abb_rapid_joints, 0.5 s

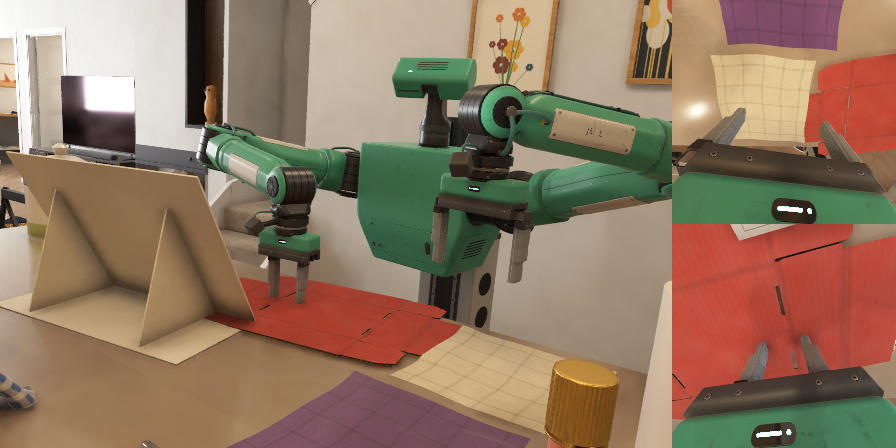R joints 101 13 -98 94 -80 83 -116, 547 40 936, 1 1 -100, 27 -96 0, 49. L joints 135 64 -120 99 110 -98 32, 539 428 1087, 0 0 -100, 0 -100 0, 110. Torso joints 550. Base. Camera 1220 814 1286, -70 -68 -20, -70 71 6
T_ROB_R: MoveAbsJ [101.3,13.2,-98.3,94.3,-79.9,83.1,-115.6], vmax, fine, tool0;
T_ROB_R: g_MoveTo 49.5;
T_ROB_L: MoveAbsJ [134.9,63.7,-120.0,99.0,110.0,-98.1,31.6], vmax, fine, tool0;
T_ROB_L: g_MoveTo 110.0;
Set_torso [549.6];
Set_base [0.0,0.0,0.0];

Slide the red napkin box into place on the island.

T_ROB_R: MoveAbsJ [101.4,17.1,-98.5,98.9,-80.1,83.1,-114.8], vmax, fine, tool0;
T_ROB_R: g_MoveTo 50.0;
T_ROB_L: MoveAbsJ [134.9,63.7,-120.0,98.9,110.0,-98.1,31.6], vmax, fine, tool0;
